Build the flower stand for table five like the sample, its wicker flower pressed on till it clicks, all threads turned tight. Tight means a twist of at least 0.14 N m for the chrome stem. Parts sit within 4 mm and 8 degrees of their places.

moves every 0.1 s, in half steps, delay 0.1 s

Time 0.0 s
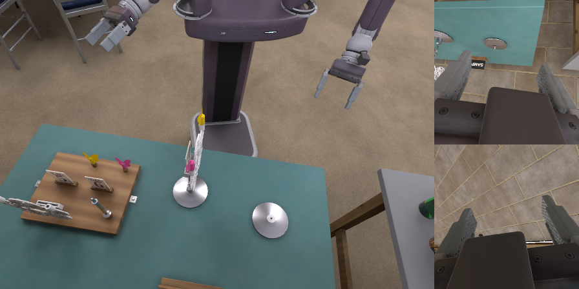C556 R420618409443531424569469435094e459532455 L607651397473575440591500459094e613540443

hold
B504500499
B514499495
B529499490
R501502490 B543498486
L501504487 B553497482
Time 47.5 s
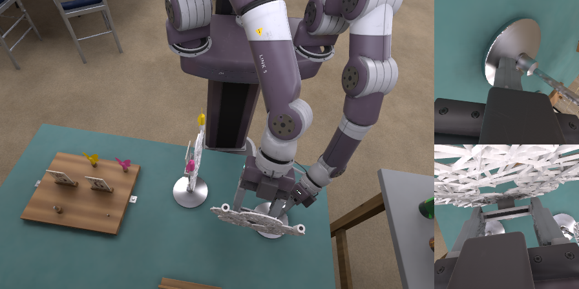C556 R533632293485587454403496523065e513542369 L566700317448576460440434454000e593591361

R602550558487496499500
R591552558487496496500
R569550552487496496500
R549546541491498497500
R528536523494500497500
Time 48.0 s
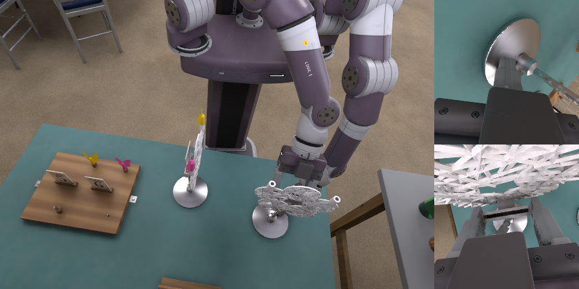C556 R558646308488581443402499520065e528554378 L566700317448575460440434454000e593591361

R510524510
R501512501
hold
hold
R499500499
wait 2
R499500499
R496502499
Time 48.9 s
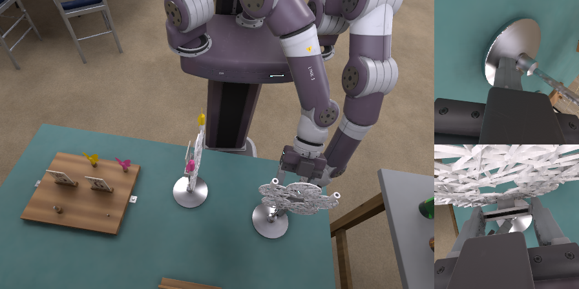C556 R559649310488580442402500520065e529556378 L566700317448575460440434454000e593591361

hold
hold
hold
R500506500
R501512501
R501518501
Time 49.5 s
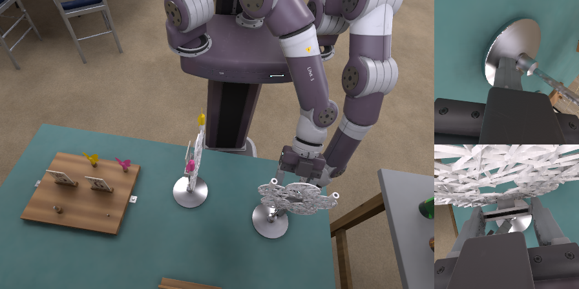C556 R559650310488581442402500521065e529557378 L566700317448575460440434454000e593591361

R501518499
R501520499
R499522499
R499518499
R499516499
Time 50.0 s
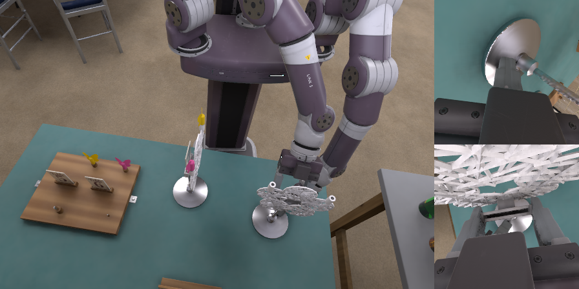C556 R559655310488581442402500520065e530561378 L566700317448575460441434454000e593591361

R499514499
R497516497
R497518497
R497522497
hold
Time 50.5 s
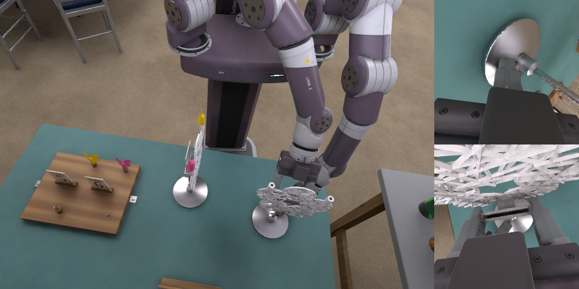C556 R559656310488580441402500520065e531562378 L566700317448575460440434454000e593591361

hold
R498514496
R499506499
R499502499
R499498499
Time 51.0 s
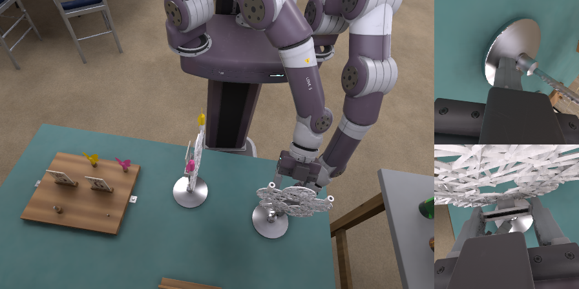C556 R559656310488580441402500520065e530562378 L566700317448575460440434454000e593591361

hold
hold
R501498499500500500519
hold
hold
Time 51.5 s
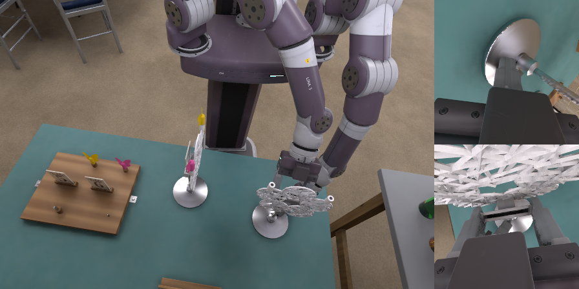C556 R560656310488580441402501520084e531562378 L566700317448575460440434454000e593591361

R497500500
R497498500
R500490506 L499508501
R503480514 L500500503
R504468523503498500500 L502488504
